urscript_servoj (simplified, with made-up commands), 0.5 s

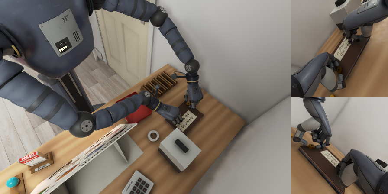R joints 40 -4 -86 62 -32 -63 98, 573 123 21, 52 5 -85, 85 6 52, 0, tips 21 44 80, 17 50 125, 6 44 75, -10 40 66, -22 39 60. L joints 52 46 -78 72 88 -33 -30, 586 250 15, 0 1 -100, -71 70 0, 17, tips 17 -25 107, 17 -69 107, 7 -44 72, -10 -41 63, -22 -40 56. Torso joints 762. Base. Camera 575 -278 743, -25 51 -82, 87 49 3
right: servoj([0.6970, -0.0667, -1.5031, 1.0839, -0.5517, -1.0932, 1.7127])
right: rq_move(255)
right: set_thumb([0.021, 0.044, 0.080])
right: set_index([0.017, 0.050, 0.125])
right: set_middle([0.006, 0.044, 0.075])
right: set_ring([-0.010, 0.040, 0.066])
right: set_little([-0.022, 0.039, 0.060])
left: servoj([0.9132, 0.7967, -1.3680, 1.2510, 1.5425, -0.5769, -0.5242])
left: rq_move(210)
left: set_thumb([0.017, -0.025, 0.107])
left: set_index([0.017, -0.069, 0.107])
left: set_middle([0.007, -0.044, 0.072])
left: set_ring([-0.010, -0.041, 0.063])
left: set_little([-0.022, -0.040, 0.056])
set_torso([0.762])
set_base([0.000, 0.000, 0.0000])

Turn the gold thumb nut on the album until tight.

right: servoj([0.6939, -0.0800, -1.5055, 1.0182, -0.5432, -1.0618, 1.7260])
right: set_thumb([0.021, 0.045, 0.080])
right: set_index([0.013, 0.056, 0.125])
right: set_middle([0.006, 0.044, 0.074])
left: servoj([0.8678, 0.8074, -1.3686, 1.4224, 0.7427, -0.6272, 0.6308])
left: rq_move(211)
left: set_index([0.017, -0.070, 0.107])
left: set_middle([0.007, -0.044, 0.073])
left: set_ring([-0.010, -0.040, 0.066])
left: set_little([-0.022, -0.040, 0.060])
set_torso([0.761])
